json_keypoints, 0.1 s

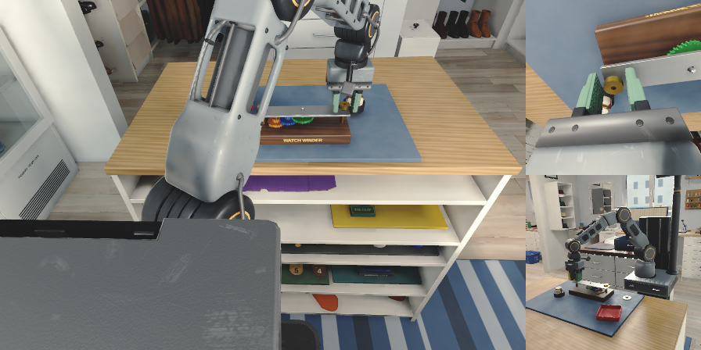R 480 -255 90, 0 0 -100, -1 100 0, 35. Base. Camera -208 -115 503, 73 7 -68, 5 -100 -5
{"arm": {"points": [479.4, -255.0, 210.0, 479.8, -282.4, 90.0, 479.5, -227.7, 90.0]}, "base": [0.0, 0.0, 0.000]}

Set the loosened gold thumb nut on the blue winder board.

{"arm": {"points": [479.5, -254.8, 210.1, 466.2, -278.8, 90.1, 493.2, -231.3, 90.1]}}
